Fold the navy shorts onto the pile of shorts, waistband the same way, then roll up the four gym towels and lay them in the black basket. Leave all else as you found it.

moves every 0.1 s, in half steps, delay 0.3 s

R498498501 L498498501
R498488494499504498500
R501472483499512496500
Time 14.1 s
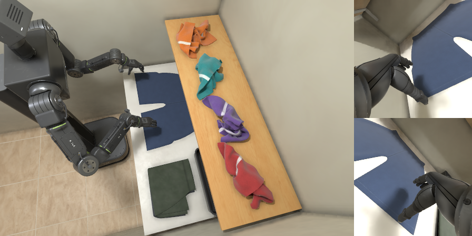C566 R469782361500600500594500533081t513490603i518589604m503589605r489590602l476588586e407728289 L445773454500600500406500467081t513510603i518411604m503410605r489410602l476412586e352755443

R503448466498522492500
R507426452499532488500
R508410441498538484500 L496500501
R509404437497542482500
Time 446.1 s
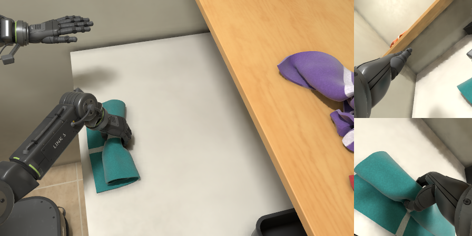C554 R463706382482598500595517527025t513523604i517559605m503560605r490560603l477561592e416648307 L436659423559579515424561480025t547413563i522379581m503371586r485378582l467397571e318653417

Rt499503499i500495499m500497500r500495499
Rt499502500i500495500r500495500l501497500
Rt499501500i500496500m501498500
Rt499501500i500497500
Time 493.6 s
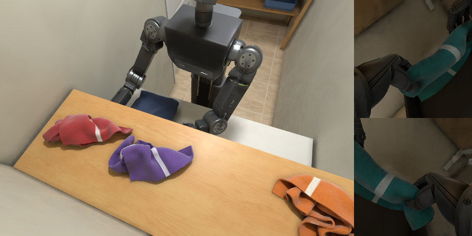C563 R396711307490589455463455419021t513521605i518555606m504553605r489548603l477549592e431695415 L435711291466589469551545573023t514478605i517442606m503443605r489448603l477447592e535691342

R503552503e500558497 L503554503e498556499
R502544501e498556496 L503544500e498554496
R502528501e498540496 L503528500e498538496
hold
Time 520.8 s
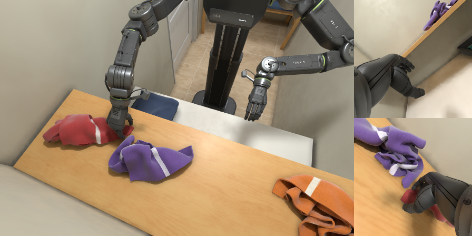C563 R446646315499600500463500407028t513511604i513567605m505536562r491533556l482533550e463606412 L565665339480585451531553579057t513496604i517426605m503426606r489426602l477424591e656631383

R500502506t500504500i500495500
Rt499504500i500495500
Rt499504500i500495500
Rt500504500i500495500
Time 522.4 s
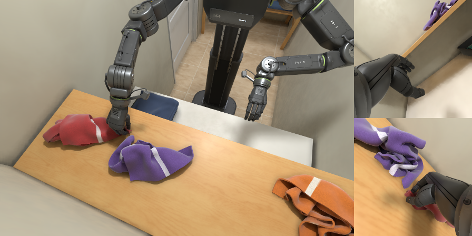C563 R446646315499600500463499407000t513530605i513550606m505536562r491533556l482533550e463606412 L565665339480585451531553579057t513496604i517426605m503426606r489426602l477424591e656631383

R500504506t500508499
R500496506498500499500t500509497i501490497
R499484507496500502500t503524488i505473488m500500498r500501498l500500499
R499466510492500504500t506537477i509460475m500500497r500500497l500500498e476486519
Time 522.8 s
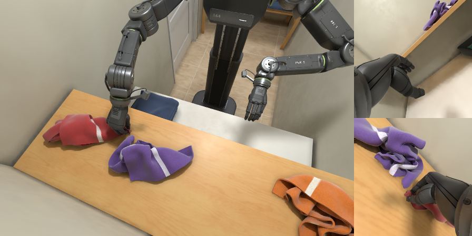C563 R447646315499600500463499407000t512533606i513549607m505536562r491533556l482533550e463606413 L565665339480585451531553579057t513496604i517426605m503426606r489426602l477424591e656631383

R503450513489500504500t507542471i511457469e471476522
R501440517483500504500i510458469m500500497r500500498l501500498e463476532
R502436520482500506500m500500497r500500498l501500498e463480534
R497440519479500506500r500500498e465486533
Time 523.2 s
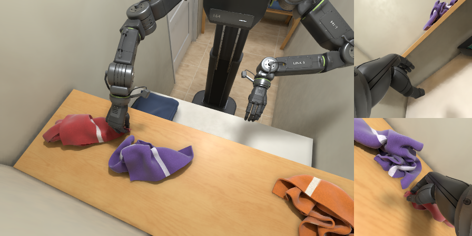C563 R446643316498600497463496407000t513534605i513547606m505536560r491534553l482533548e461605414 L565665339480585451531553579057t513496604i517426605m503426606r489426602l477424591e656631383

R496448515481500507500m500500497r500500498l500500498e471492531
R495458512485500506500r500500498
R497468510489500504500m500500497r500500498l500500498
R498480509493500502500r500501498
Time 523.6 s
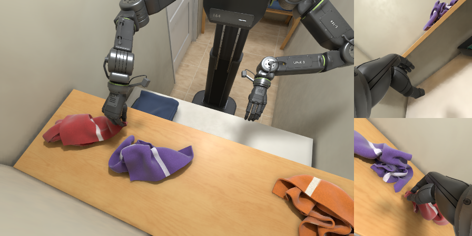C563 R446633318494599487464486408000t513535605i513548606m505536557r492533551l482533546e454602420 L565665339480585451531553579057t513496604i517426605m503426606r489426602l477424591e656631384

Rm500501498l500501498
hold
R499498504m500501499r500501499
Rl500501499
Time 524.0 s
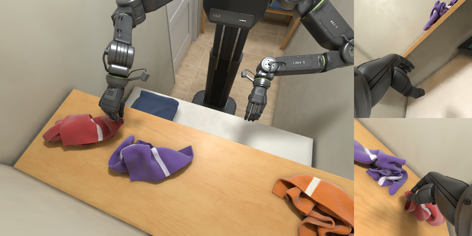C563 R445629319492598481464479409000t513535605i513548606m505536554r492534549l482533544e451601423 L565665339480585451531553579057t513496604i517426605m503426606r489426602l477424591e656631383

Rr500501499
hold
Rr500501499
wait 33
R499484504496500502500 L500500497505502504500
R496466507490500502500 L499502492509502508500
R493444512485500506500 L497506485515504513500
R493430518479500509500 L495508478518506515500
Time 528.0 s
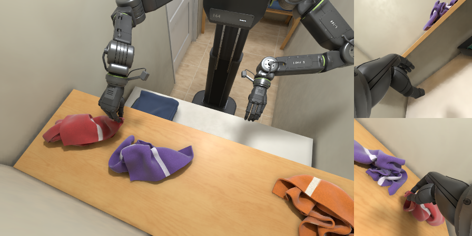C563 R445629319492598481464479409000t513535605i513548606m505538553r492536547l482535542e451601424 L565665339480585451531553579057t513496604i517426605m503426606r489426602l477424591e656631383

R492420522477500509500 L495510475521508518500
R495416525474500509500 L493510474523508519500
R497414526474500509500 L495510475524508521500
R501416527474498509500 L494512476524506521500
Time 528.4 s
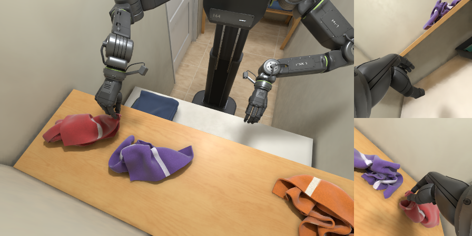C563 R444622320489596474465472411000t513535605i513548606m505538553r492536547l482535542e449599427 L564666337475587457530549582057t513496604i517426605m503426606r489426602l477424591e657629384

R504416527474498509500e481482531 L492512478524508521500
R507416529474500509500 L490512478523508522500
R509418533477500509500 L488512480523508522500
R513420537477500509500 L484512481523508522500
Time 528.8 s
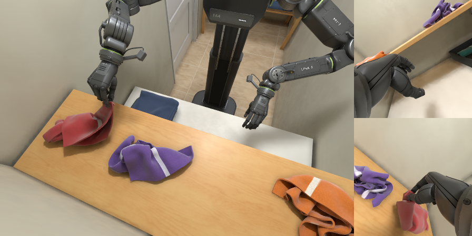C563 R443608323484591461467458416000t513536604i513549607m505538553r492536547l482535542e445597432 L562668333464588470529541587057t513496604i517426605m503426606r489425602l477424591e658627384

R513422540477500509500 L483514483523508522500
R516424543477500509500 L480514486522508521500
R516430543478500508500 L482514487520508520500
R516438540481500507500 L482510490517506517500
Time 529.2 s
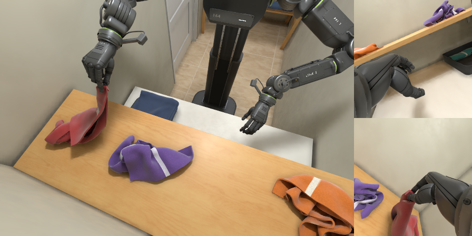C563 R444595327479583449469445422000t513536604i513549607m505538553r492536547l482535542e442594438 L560671329453587484528532590057t513496604i517426605m503426606r489425602l477424591e658627383

R514452533485498506500 L485508493514506514500
R512464526489498504500 L490506497511504512500
R507478516
L497500500
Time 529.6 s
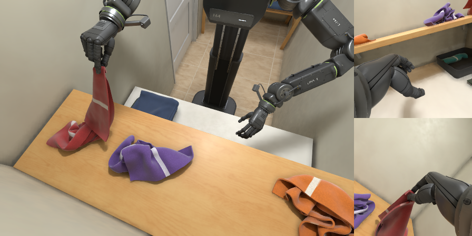C563 R447583333475575439472434430000t513537604i513549607m505538553r492536547l482535542e439593443 L556673327443582497529524592057t513496604i517426605m503426606r489425602l477424591e656627381

hold
R502498504
hold
hold
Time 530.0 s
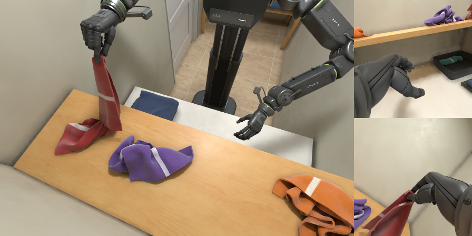C563 R448579336474572435474431433000t513537604i513549607m505538553r492536547l482535542e439593445 L555674327439579502530521593057t513496604i517426605m503426606r489425602l477424591e655627380

hold
B495500500
B481501500
B466503500
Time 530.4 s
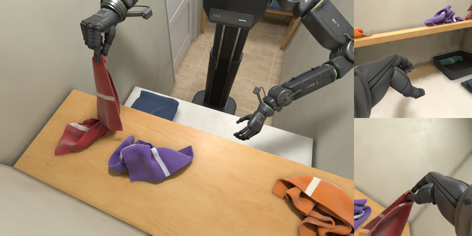C563 R448579336475572435474431433000t513537604i513549607m505538553r492536547l482535542e439593445 L555674326439579502530521593057t513496604i517426605m503426606r489425602l477424591e655627380

B457504500
B458503499
B468502499
B484502500
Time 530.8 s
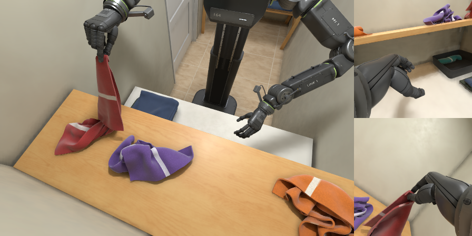C563 R450580339475573436474431432000t513537604i513549607m505538553r492536547l482535542e441593452 L557675331439579502530520593057t513496604i517426605m503426606r489425602l477424591e658627387

B491509500
B487521500
B477533500
R528484516497502503500 B471539500
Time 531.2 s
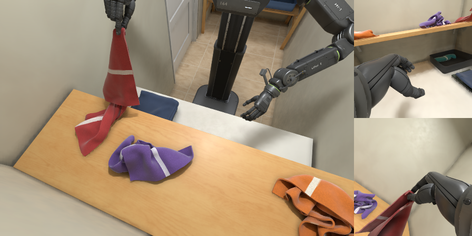C563 R459577358474571435474430434000t513537604i513549607m505538553r492536547l482535542e448593463 L565672348438579501530522593057t513496604i517426605m503426606r489425602l477424591e663627398

B471539500
R515486523 B476532500
B485520500
L478508486
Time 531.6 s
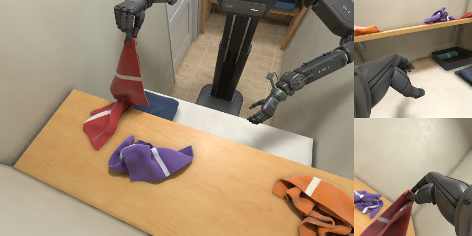C563 R469580355475572436473431433000t513537604i513549607m505538553r492536547l482535542e461593467 L576675346439579502530520593057t513496604i517426605m503426606r489425602l477424591e678627402

hold
hold
hold
hold
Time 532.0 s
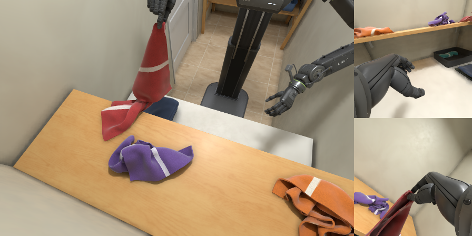C563 R485577362473571435474430434000t513537604i513549607m505538553r492536547l482535542e473593470 L591673352438579501530522593057t513496604i517426605m503426606r489425602l477424591e688628404

hold
hold
hold
hold
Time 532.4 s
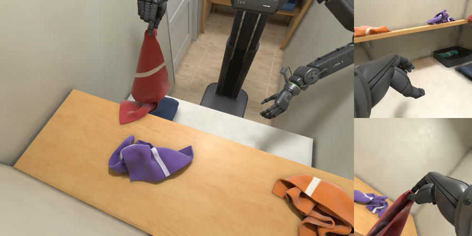C563 R480579360474572435473430433000t513537604i513549607m505538553r492536547l482535542e472593470 L587674351439579502530521593057t513496604i517426605m503426606r489425602l477424591e688627405

hold
hold
hold
hold
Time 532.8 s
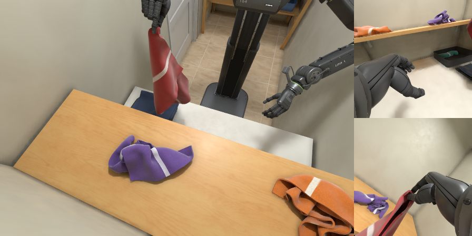C563 R481579360474572436473430433000t513537604i513549607m505538553r492536547l482535542e472593469 L588674351439579502530521593057t513496604i517426605m503426606r489425602l477424591e688627404

hold
hold
hold
hold
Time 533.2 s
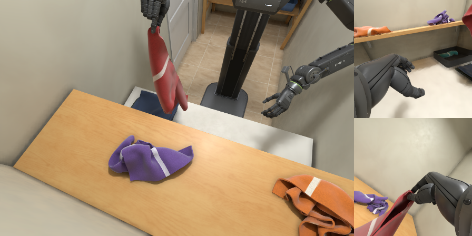C563 R481578361474572435473430434000t513537604i513549607m505538553r492536547l482535542e472593469 L588674351439579502530521593057t513496604i517426605m503426606r489425602l477424591e688627405

hold
hold
hold
hold
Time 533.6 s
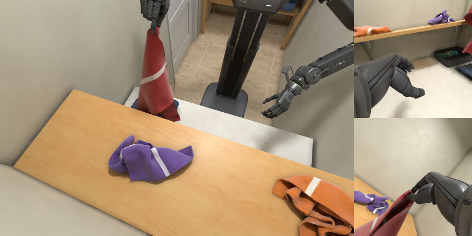C563 R481579360474572435473430433000t513537604i513549607m505538553r492536547l482535542e472593469 L588674351439579502530521593057t513496604i517426605m503426606r489425602l477424591e688627404

hold
hold
hold
hold
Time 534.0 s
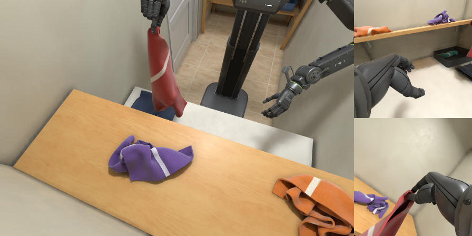C563 R481579360474572435473430433000t513537604i513549607m505538553r492536547l482535542e472593469 L588674351439579502530521593057t513496604i517426605m503426606r489425602l477424591e688627405

hold
hold
hold
hold
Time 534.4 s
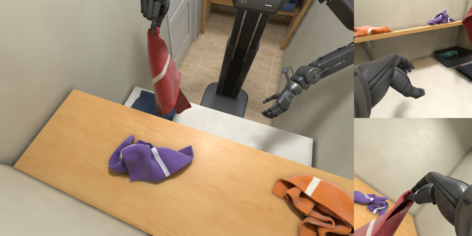C563 R481579360474572435473430433000t513537604i513549607m505538553r492536547l482535542e472593469 L588674351439579502530521593057t513496604i517426605m503426606r489425602l477424591e688627405

hold
hold
hold
hold
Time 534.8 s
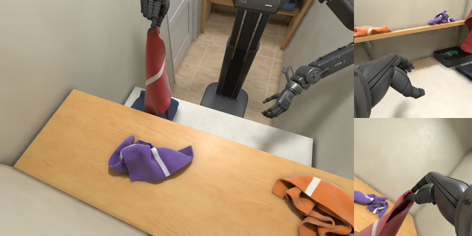C563 R481579360474572435473430433000t513537604i513549607m505538553r492536547l482535542e472593469 L588674351439579502530521593057t513496604i517426605m503426606r489425602l477424591e688627405

hold
hold
hold
hold
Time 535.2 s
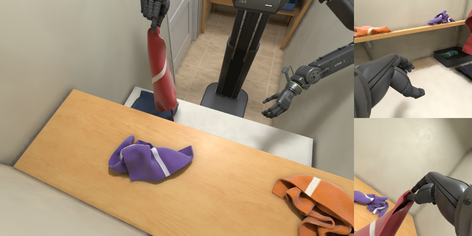C563 R481579360474572435473430433000t513537604i513549607m505538553r492536547l482535542e472593469 L588674351439579502530521593057t513496604i517426605m503426606r489425602l477424591e688627405

hold
hold
hold
hold
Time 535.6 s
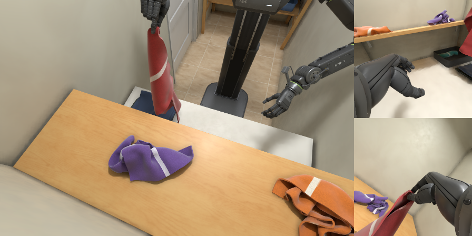C563 R481579360474572435473430433000t513537604i513549607m505538553r492536547l482535542e472593469 L588674351439579502530521593057t513496604i517426605m503426606r489425602l477424591e688627405

hold
hold
hold
hold
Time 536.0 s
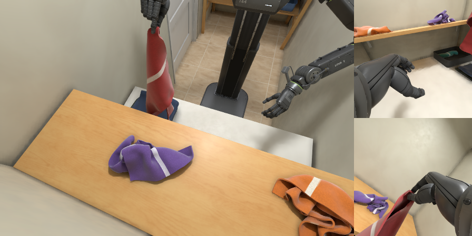C563 R481579360474572435473430433000t513537604i513549607m505538553r492536547l482535542e472593469 L588674351439579502530521593057t513496604i517426605m503426606r489425602l477424591e688627405

hold
hold
R513500503
R526502501500498500500
